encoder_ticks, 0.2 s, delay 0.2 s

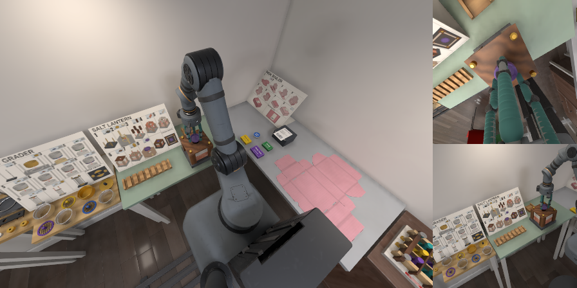R joints 17 -19 23 121 -11 41 -18, 524 -40 179, 1 0 -100, 15 -99 0, 56. Torso joints 875. Base. Camera 3 131 839, 50 -31 -81, -52 -85 0
2247,1833,2313,3419,1924,2519,1846,56,875,0,0,2048

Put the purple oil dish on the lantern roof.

2247,1833,2319,3425,1928,2505,1850,48,875,0,0,2048
